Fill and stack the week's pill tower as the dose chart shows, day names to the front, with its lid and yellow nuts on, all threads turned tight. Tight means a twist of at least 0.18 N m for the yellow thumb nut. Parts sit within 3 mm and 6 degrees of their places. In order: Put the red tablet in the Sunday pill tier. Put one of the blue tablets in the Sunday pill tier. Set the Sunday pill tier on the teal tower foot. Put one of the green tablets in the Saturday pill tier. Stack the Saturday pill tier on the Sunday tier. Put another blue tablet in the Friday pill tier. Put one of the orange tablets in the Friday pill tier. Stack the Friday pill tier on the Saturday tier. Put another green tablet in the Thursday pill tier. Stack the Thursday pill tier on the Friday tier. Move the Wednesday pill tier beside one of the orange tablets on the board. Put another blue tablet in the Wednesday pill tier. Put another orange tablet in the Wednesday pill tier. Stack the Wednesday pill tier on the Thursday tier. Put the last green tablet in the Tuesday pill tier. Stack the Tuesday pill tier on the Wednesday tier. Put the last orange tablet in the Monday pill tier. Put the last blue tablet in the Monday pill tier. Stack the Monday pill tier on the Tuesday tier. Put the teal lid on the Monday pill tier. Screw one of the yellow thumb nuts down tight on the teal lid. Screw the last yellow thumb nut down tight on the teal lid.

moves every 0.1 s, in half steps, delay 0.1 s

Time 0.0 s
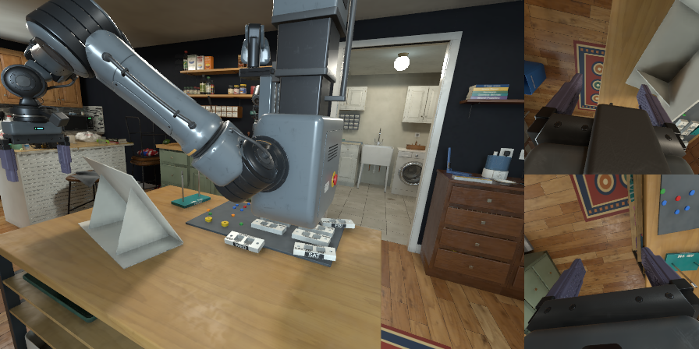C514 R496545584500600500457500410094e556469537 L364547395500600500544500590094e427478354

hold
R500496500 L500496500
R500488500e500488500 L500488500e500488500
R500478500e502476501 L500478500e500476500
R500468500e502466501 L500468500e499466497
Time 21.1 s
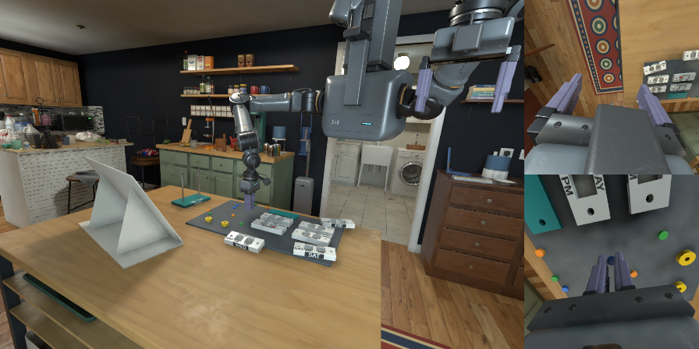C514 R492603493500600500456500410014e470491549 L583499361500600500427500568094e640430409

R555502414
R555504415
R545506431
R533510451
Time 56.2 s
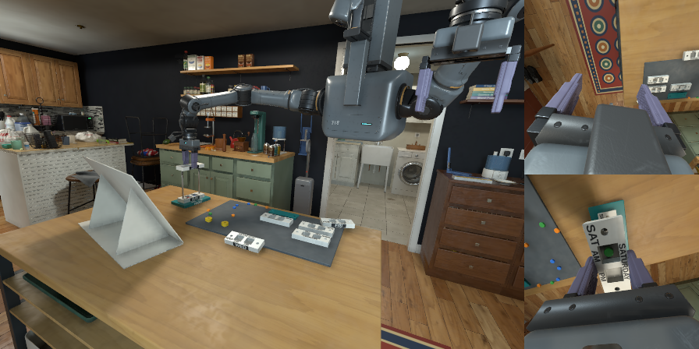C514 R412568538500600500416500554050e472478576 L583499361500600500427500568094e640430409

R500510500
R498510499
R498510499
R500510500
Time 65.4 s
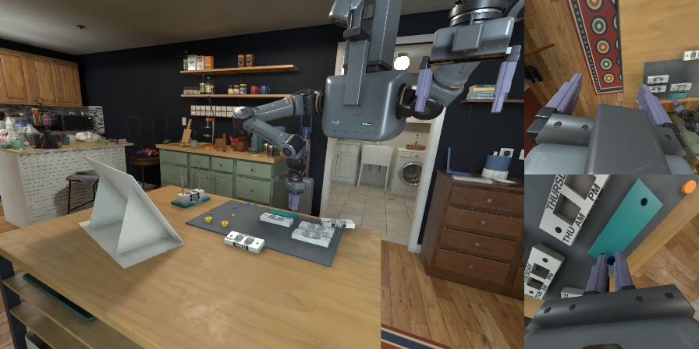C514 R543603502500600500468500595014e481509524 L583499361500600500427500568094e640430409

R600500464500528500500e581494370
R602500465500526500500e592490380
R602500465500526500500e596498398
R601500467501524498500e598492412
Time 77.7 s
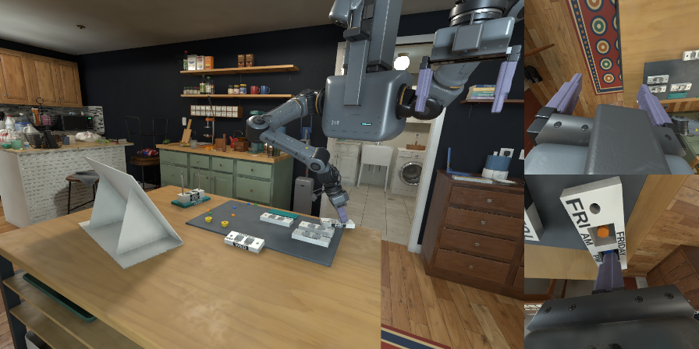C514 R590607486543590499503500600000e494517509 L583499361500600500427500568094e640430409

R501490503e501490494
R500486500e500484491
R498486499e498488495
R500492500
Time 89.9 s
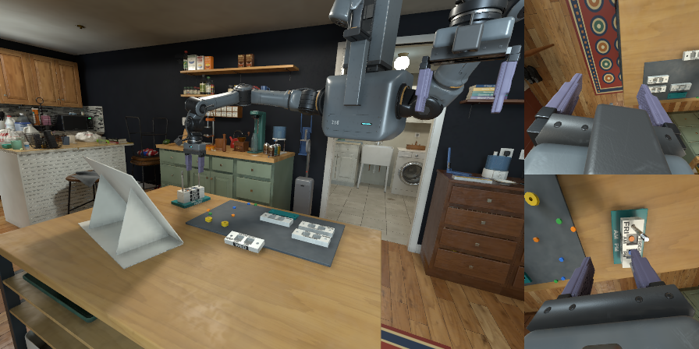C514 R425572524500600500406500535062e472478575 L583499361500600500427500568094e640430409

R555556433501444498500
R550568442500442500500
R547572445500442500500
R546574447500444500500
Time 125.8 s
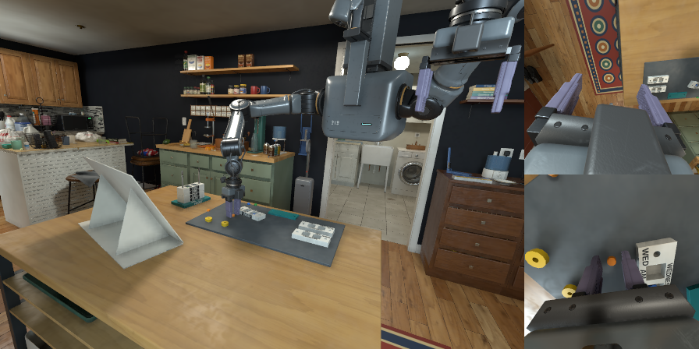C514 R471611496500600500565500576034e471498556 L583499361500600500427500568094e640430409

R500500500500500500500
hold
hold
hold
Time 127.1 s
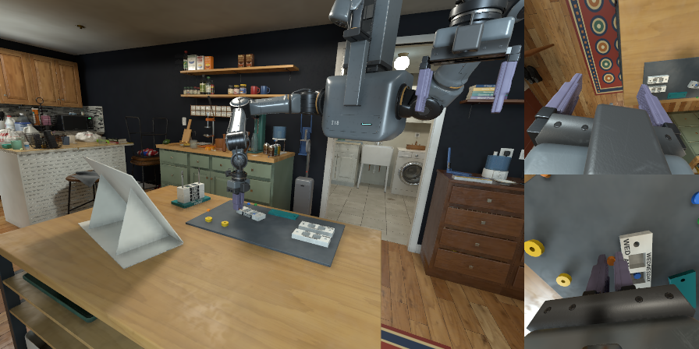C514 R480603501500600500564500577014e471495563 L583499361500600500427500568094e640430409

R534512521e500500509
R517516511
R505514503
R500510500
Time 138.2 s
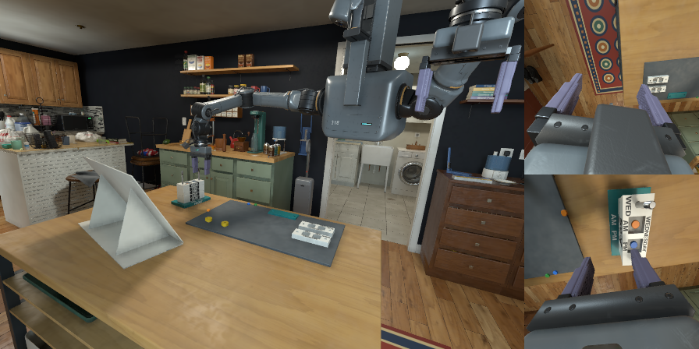C514 R431577537499600500406499534062e476481590 L583499361500600500427500568094e640430409

R582534496500442500500
R584536496498440499500
R584534496499440497500
R582534496501442498500
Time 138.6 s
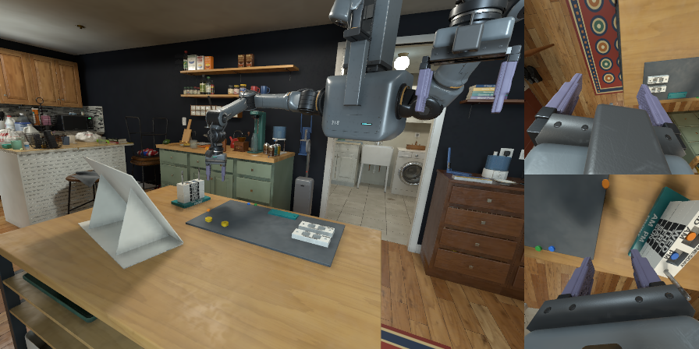C514 R449584536500600500401500489062e478484596 L583499361500600500427500568094e640430409

R582534496500442500500
R584534496500440500500e508518511
R582534496500440500500
R581532493500442500500
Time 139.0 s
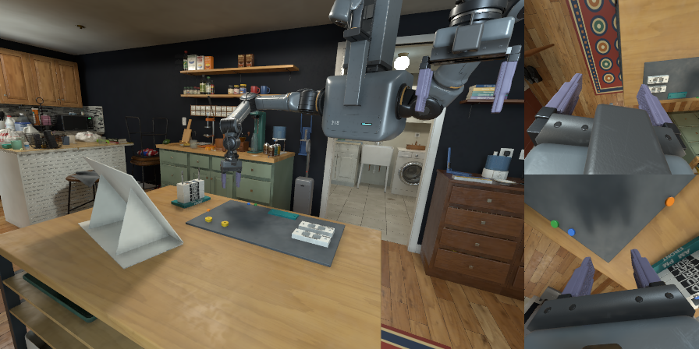C514 R468592535499600500416500446062e479487598 L583499361500600500427500568094e640430409

R583532494501444498500
R582534496499446497500
R580536496498458499500
R571536497500472500500e490520480
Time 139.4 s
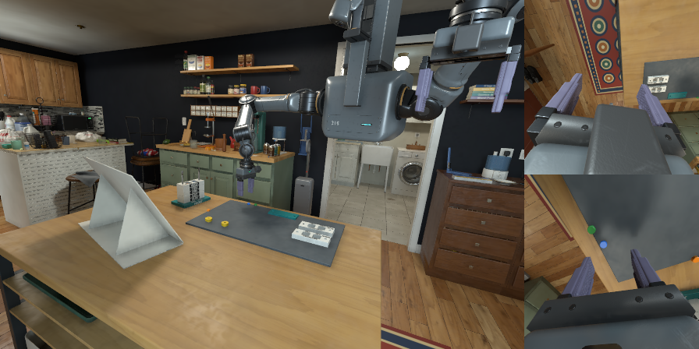C514 R486599533500600500445500416062e478490594 L583499361500600500427500568094e640430409

R546530496500486500500e494522479
R522524500500496500500
R506514501
hold
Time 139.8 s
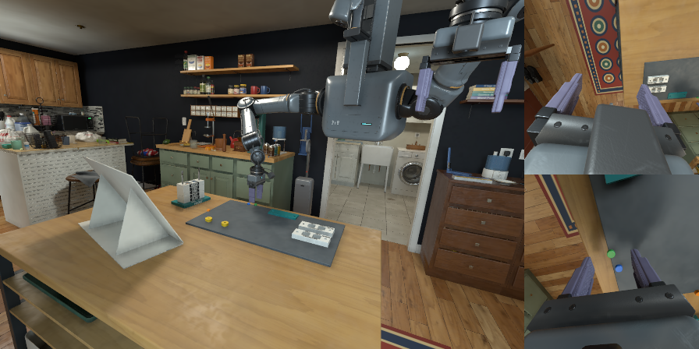C514 R495606533500600500454500411062e477493591 L583499361500600500427500568094e640430409

hold
hold
R500508500500500500471
R500518500
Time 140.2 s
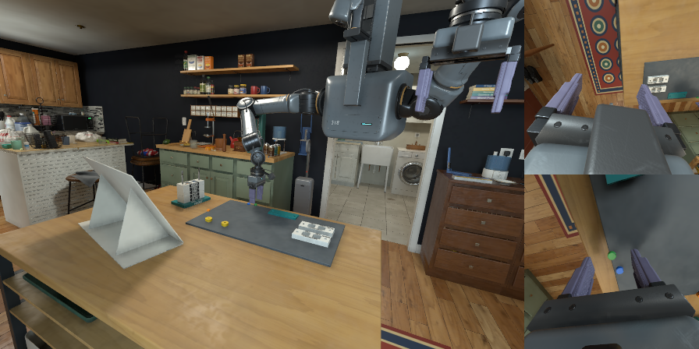C514 R495606533500600500454500411062e476493590 L583499361500600500427500568094e640430409

R500522500
R498520499
R500512500
hold
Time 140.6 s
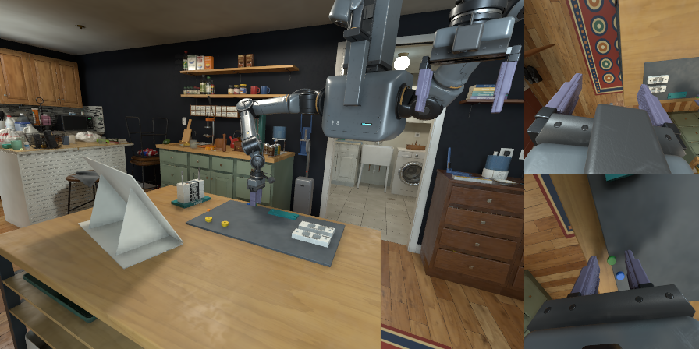C514 R495611533500600500453500411033e476495589 L583499361500600500427500568094e640430409

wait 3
R498500499500500500480
hold
R500500500
hold
hold
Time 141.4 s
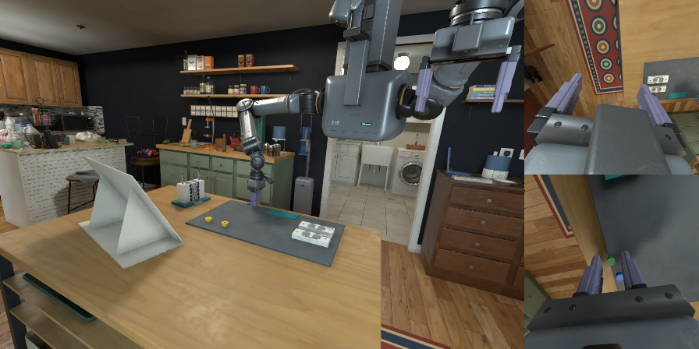C514 R495611533500600500454500411026e476495589 L583499361500600500427500568094e640430409

hold
hold
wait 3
R500488500
R504474497
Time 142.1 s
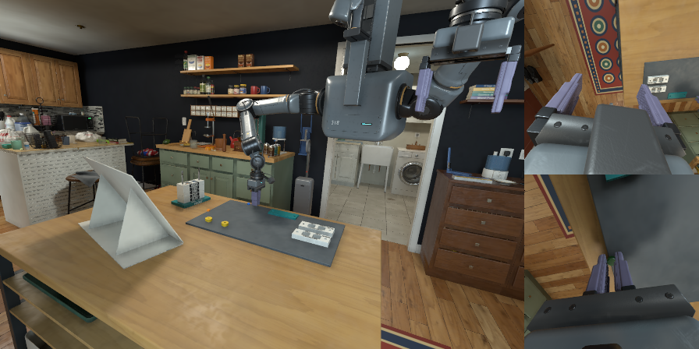C514 R495610533500600500454500411014e476495589 L583499361500600500427500568094e640430409

R521468479
R542470460
R559480442
R570492434501498498500e476514393
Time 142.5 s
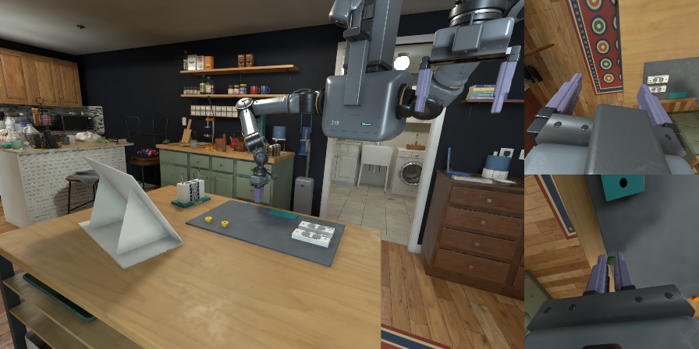C514 R501604527499600500453500412014e473495581 L583499361500600500427500568094e640430409

R574498429e482518382
R573498427e493524377
R577500429500498500500e503524375
R577502429e512522375
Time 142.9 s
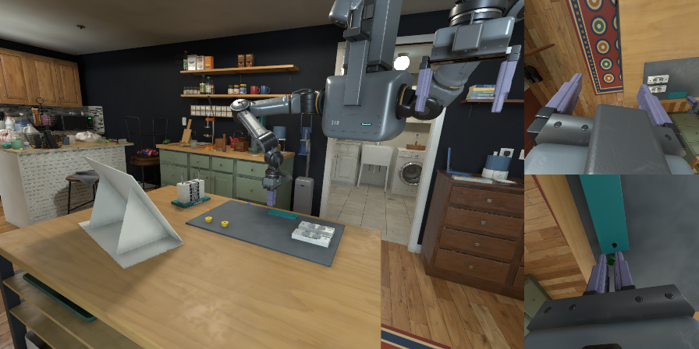C514 R517603511500600500455500411014e471500553 L583499361500600500427500568094e640430409

R574500429
R573500429
R574500429500498500500
R574500429
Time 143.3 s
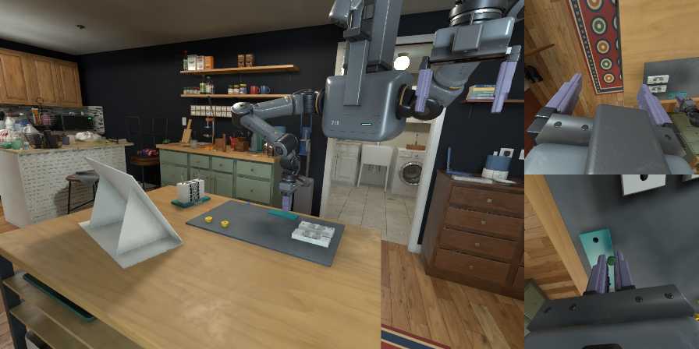C514 R533603495500600500455500411014e478505527 L583499361500600500427500568094e640430409

R574500429
R575500428e559496402
R574500429498498499500e565480403
R568502433
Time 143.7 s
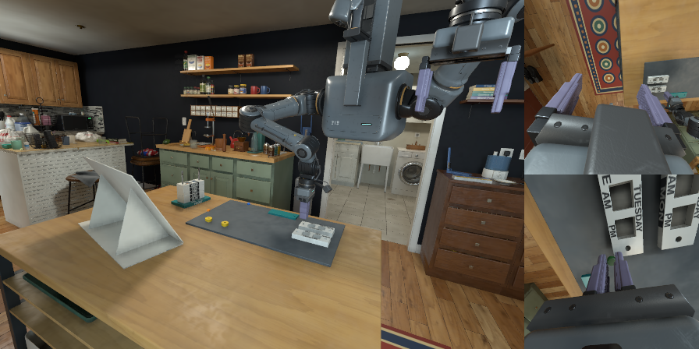C514 R550603478500600500456500410014e491505505 L583499361500600500427500568094e640430409

R558506446
R542510458
R522514477
R508514493
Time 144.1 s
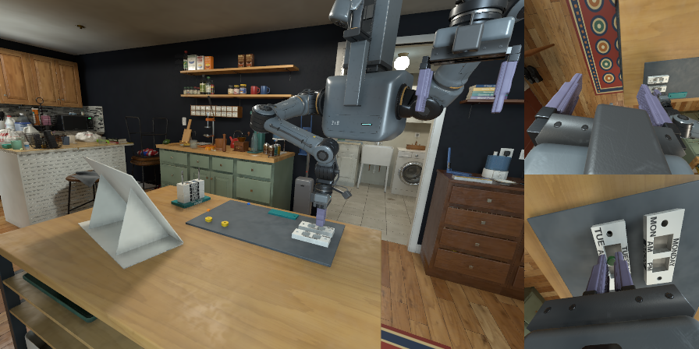C514 R561605467500600500456500410014e501507496 L583499361500600500427500568094e640430409

R500510500
hold
hold
hold
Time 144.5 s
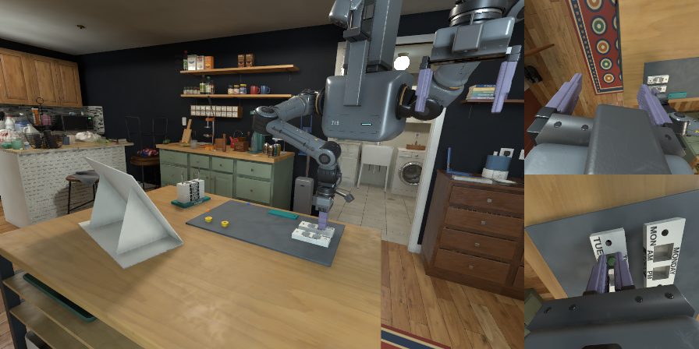C514 R562607467500600500457500410014e501508496 L583499361500600500427500568094e640430409

R497500501
R496500500
R496500500502500501500
hold
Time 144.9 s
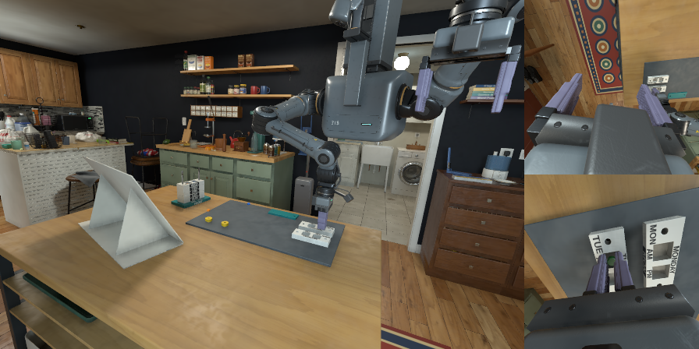C514 R561607467500600500456500410014e501508496 L583499361500600500427500568094e640430409

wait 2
R500500500500500500540
R500500500500500500540
R500500500500500500540
R500500500500500500540
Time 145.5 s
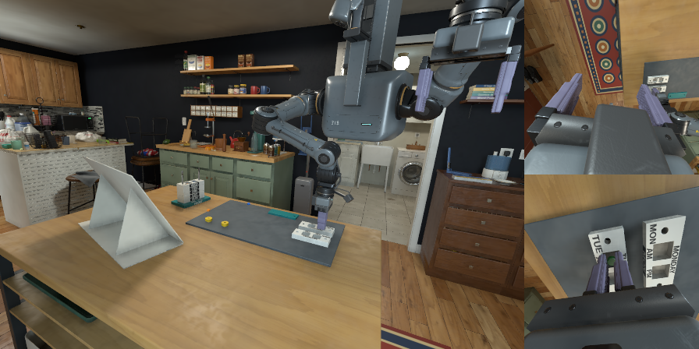C514 R561607467500600501457500410021e501508496 L583499361500600500427500568094e640430409

R500500500500500500536
hold
hold
hold
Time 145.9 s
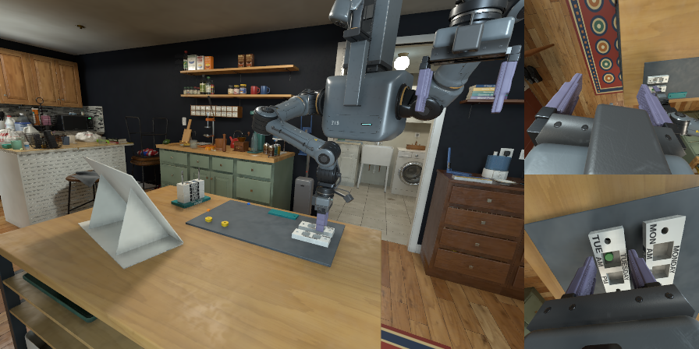C514 R561607467500600501457500410064e501508496 L583499361500600500427500568094e640430409

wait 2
R500498500500500500460
R500498500500500500460
R500498500500500500460
hold
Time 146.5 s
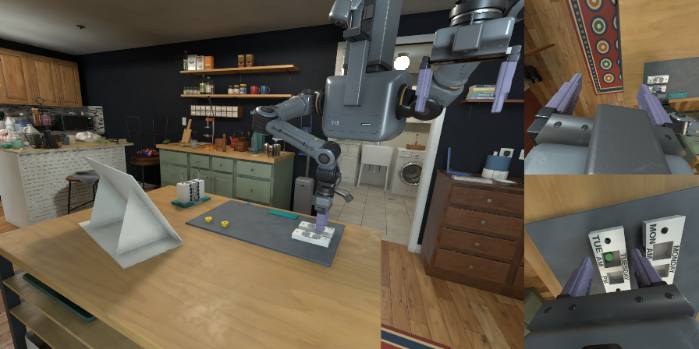C514 R561607467500600501457500410059e501507496 L583499361500600500427500568094e640430409

R500500500500500500460
R500500500500500500463
hold
hold
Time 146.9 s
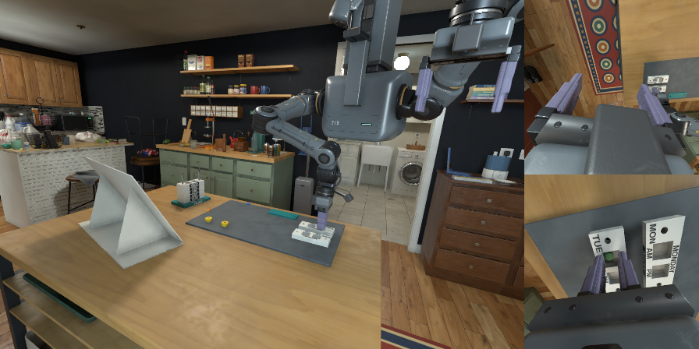C514 R561606467500600501457500410024e501507496 L583499361500600500427500568094e640430409

hold
hold
hold
hold
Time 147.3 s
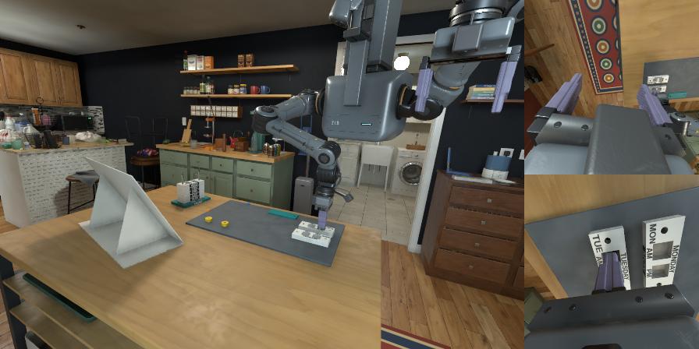C514 R561606467500600501457500410000e501507496 L583499361500600500427500568094e640430409

hold
R500498500
R501498498498500499500
R501498498497500496500
R503498499495500491500
R504496500492500485500
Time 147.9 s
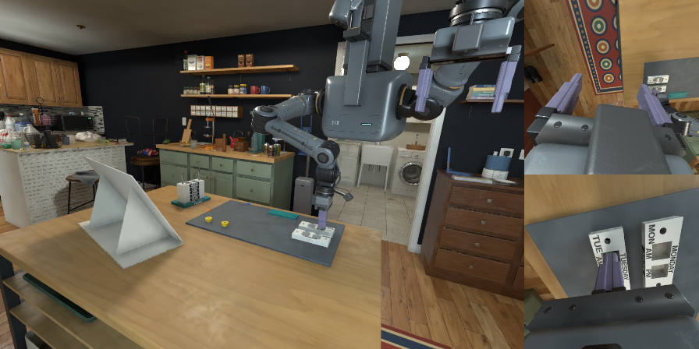C514 R561606467503600498457500410000e499507498 L583499361500600500427500568094e640430409

R505498498490500480500
R505498498490500475500
R507498499490500475500
R507496499488500474500
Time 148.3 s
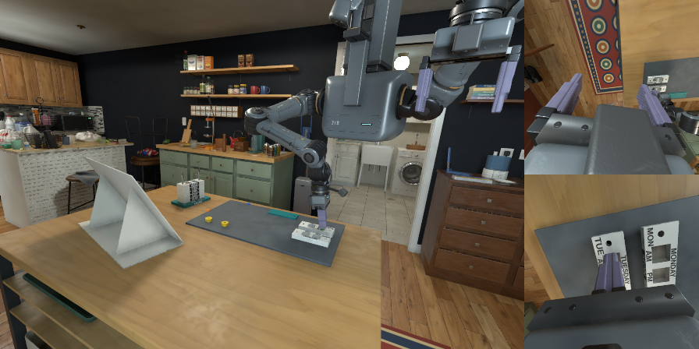C514 R563605467520598491457500410000e490510509 L583499361500600500427500568094e640430409

R505496498487500476500
R504496500490500480500
R505498498493500483500
R504498500495500488500
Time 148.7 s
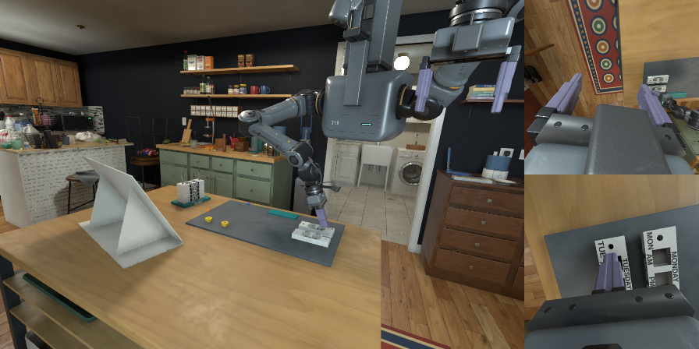C514 R564605466535592483456500410000e484512520 L583499361500600500427500568094e640430409

R502504501497500492500
R502510501
R500514500
R500514500
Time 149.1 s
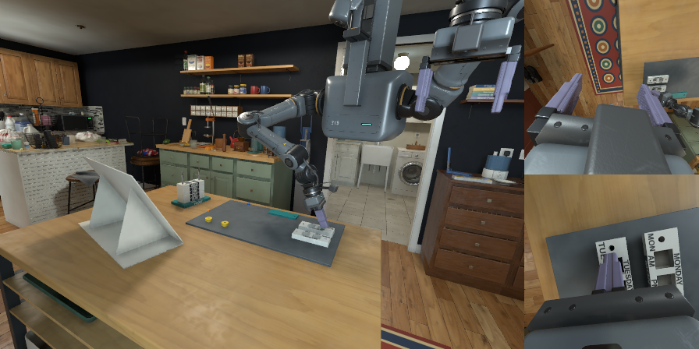C514 R564606466538591482457500410000e484514522 L583499361500600500427500568094e640430409

R498510499
R496504498
R495504497
R493504496
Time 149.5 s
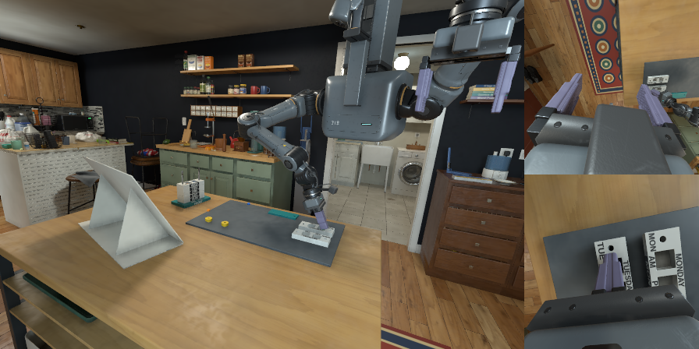C514 R564607466539590482457500410000e484514522 L583499361500600500427500568094e640430409

R495504497
hold
R498500499
R498494499
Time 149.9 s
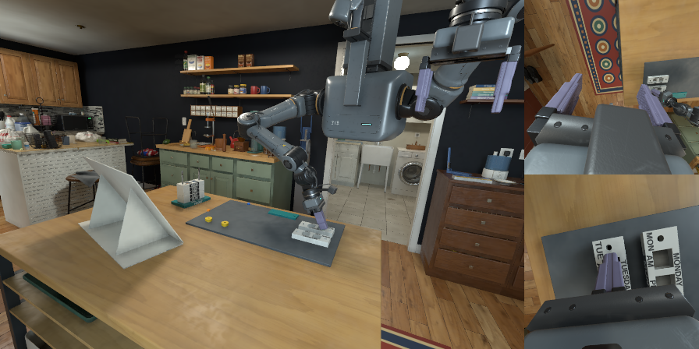C514 R563607466538591482457500410000e484514522 L583499361500600500427500568094e640430409

R500488500
R500484500
R498488499
hold
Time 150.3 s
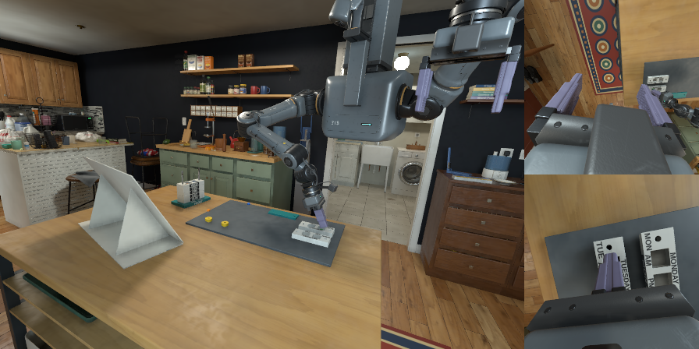C514 R563604466538591482456500410000e483513522 L583499361500600500427500568094e640430409

hold
hold
R499500502501500503540
R496502505502500505540
R493502505505500512540
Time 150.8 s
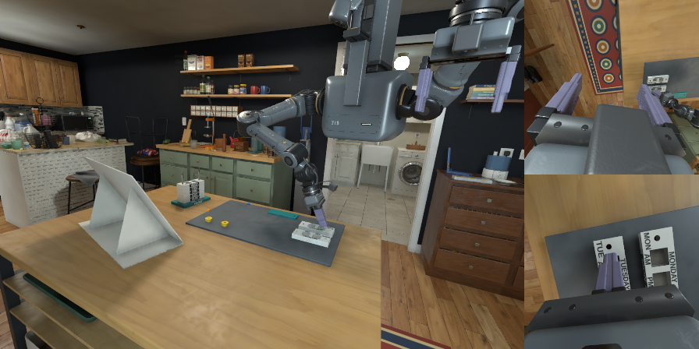C514 R563604466536591482456500410000e483512521 L583499361500600500427500568094e640430409

R491502505509500518540
R492502503509500522540
R490504506512498526540
R490504506514500527539
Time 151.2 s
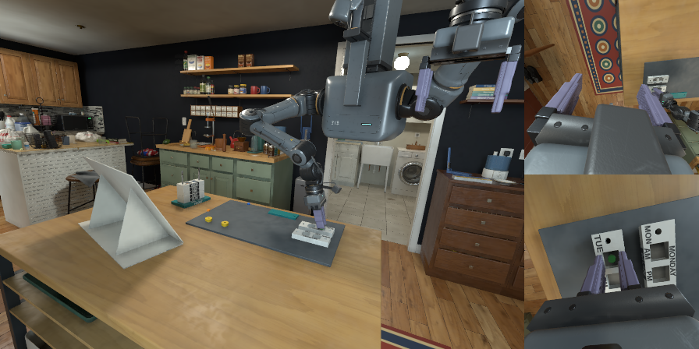C514 R561605467521597490457500410039e488509511 L583499361500600500427500568094e640430409

R488502505512500526500
R488500505511500523500
R488500505508500520500
R493500505506500514500
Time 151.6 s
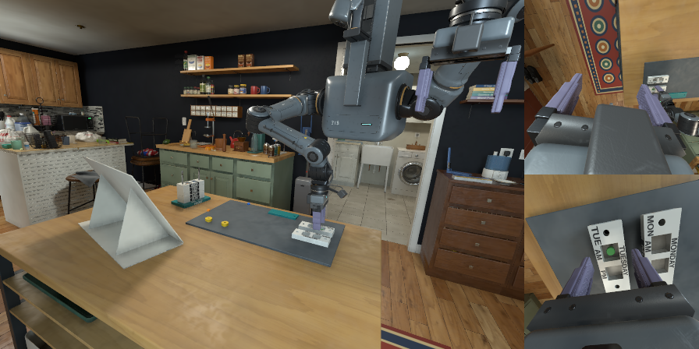C514 R558605469504600498457500410064e496507501 L583499361500600500427500568094e640430409

R494502504505500509500
R497510501
R499518502
R499520502
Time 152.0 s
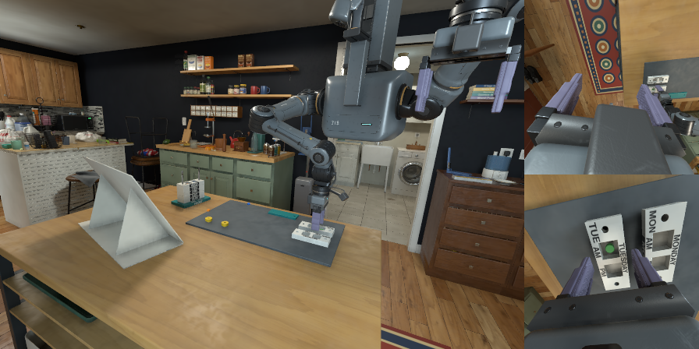C514 R557607469500600500457500410064e498508499 L583499361500600500427500568094e640430409

R500516500
hold
hold
hold
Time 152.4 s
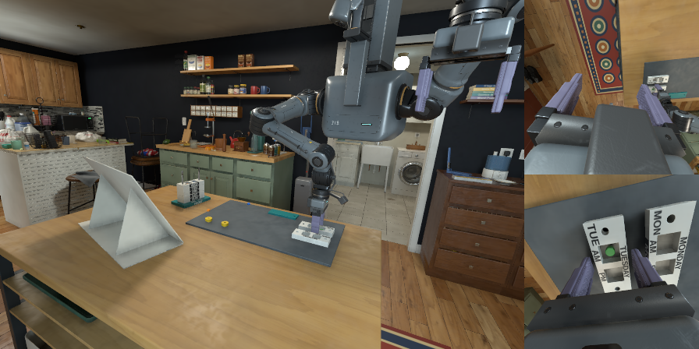C514 R557609469500600500457500410064e498509499 L583499361500600500427500568094e640430409

R500500500500500500476
hold
hold
hold
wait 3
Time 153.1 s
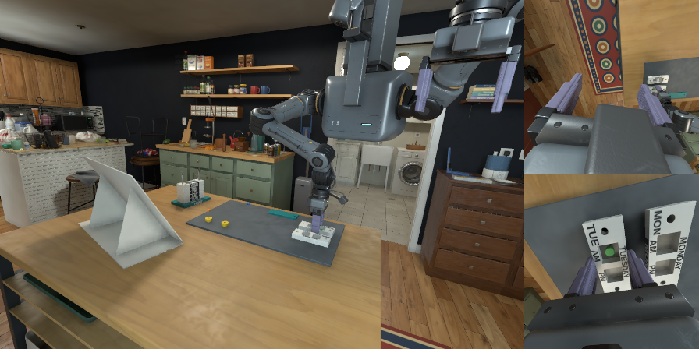C514 R557609469500600500457500410050e498509499 L583499361500600500427500568094e640430409

hold
R500488500
R497474501
R478462509500502500500
R454456522500504500500
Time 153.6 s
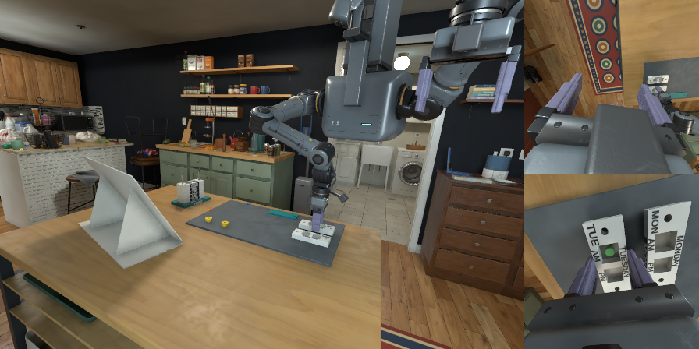C514 R557606469500600500457500410050e496506501 L583499361500600500427500568094e640430409

R429462532500510500500
R417470538500518500500
R411474541502526501500
R409476540502532501500
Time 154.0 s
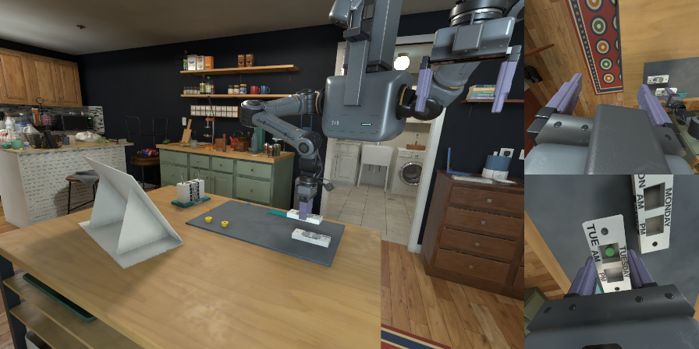C514 R541598477500600500447500415050e483499516 L583499361500600500427500568094e640430409

R410478543500532500500
R410478543500532500500e457470593
R411478541500534500500e464466592
R409476540500534500500e472470593
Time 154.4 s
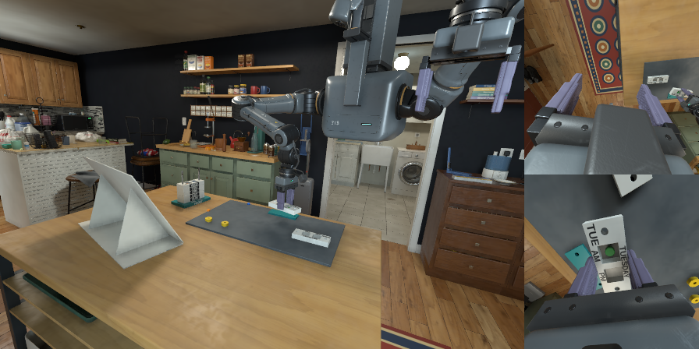C514 R521593487500600500428500431050e473492537 L583499361500600500427500568094e640430409

R410476543500534500500
R411476541500534500500
R409476540502532501500
R409478540502532501500
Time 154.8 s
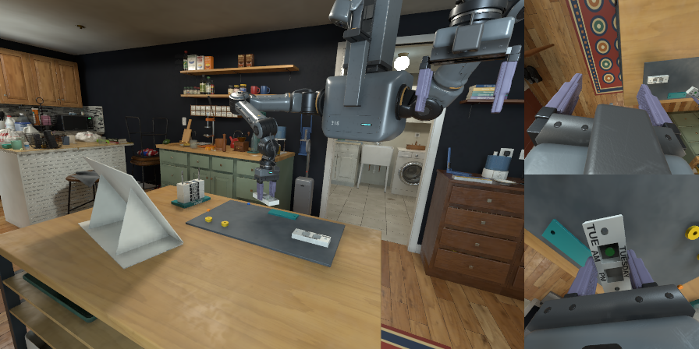C514 R501587496500600500412500452050e470488558 L583499361500600500427500568094e640430409

R411478541499534502500
R410476543500534500500
R411476541500532500500
R409476540500532500500
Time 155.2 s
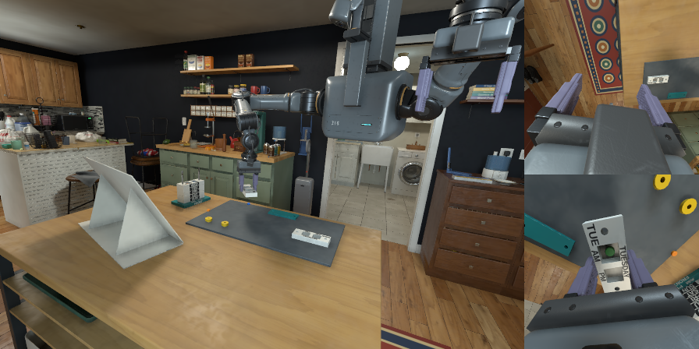C514 R481582506500600500403500476050e471486574 L583499361500600500427500568094e640430409

R411478541502532501500e510486543
R411476541502534501500e507486537
R411476541499534502500e510492534
R408478542499534502500 Le499502502
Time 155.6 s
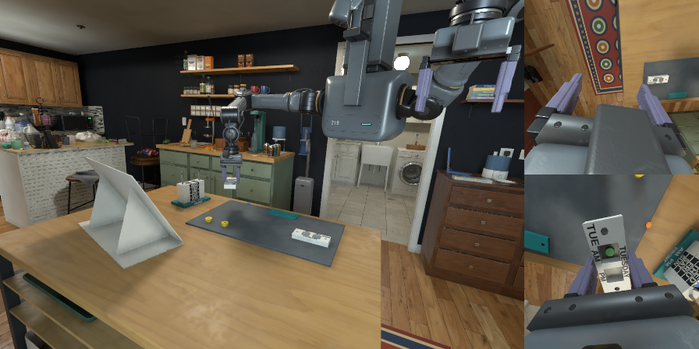C514 R461577515501600500400501502050e474483584 L583499361500600500427500568094e640430409

R408478542502532501500e506494516
R411476541502532501500e502490505
R410472539499534502500e502490501
R413478542500534500500e499488497
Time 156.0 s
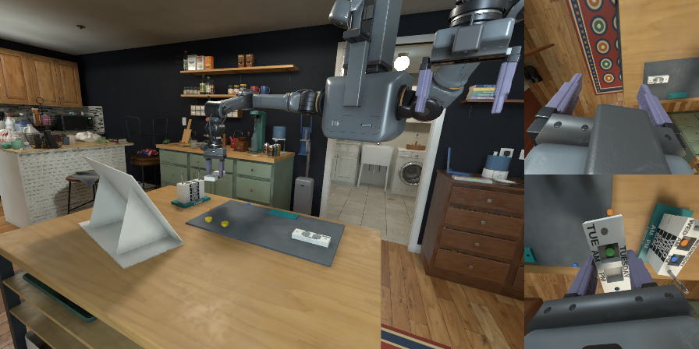C514 R441572525500600500404500527050e474482586 L583499361500600500427500568094e640430409

R410478543502532501500e495486482
R409476540502528501500e493488474
R418480536500522500500e492490467
R428486534499516502500
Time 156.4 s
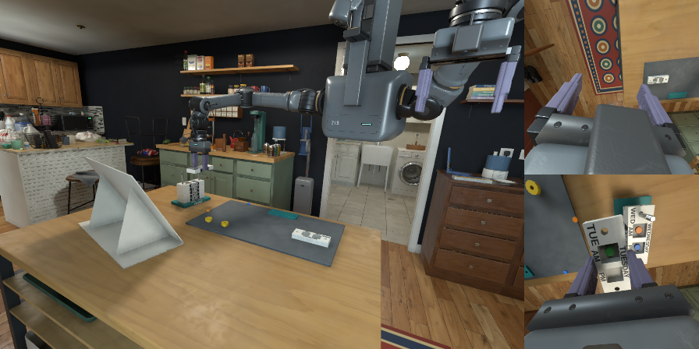C514 R422567534501600500413501548050e473479581 L583499361500600500427500568094e640430409

R451496523501510503500
R474508512
hold
hold
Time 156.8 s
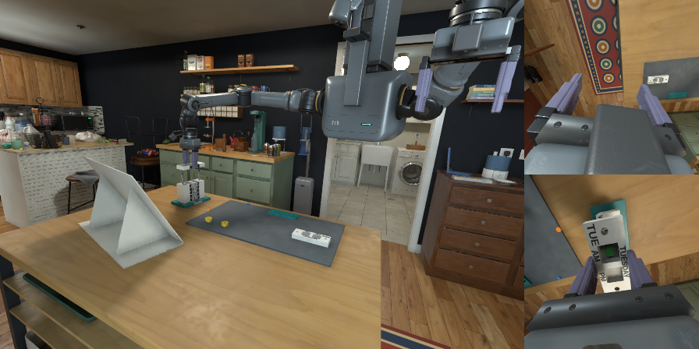C514 R412567538500600500416500554050e472480577 L583499361500600500427500568094e640430409

R500500500
hold
hold
R500504500
R500508500
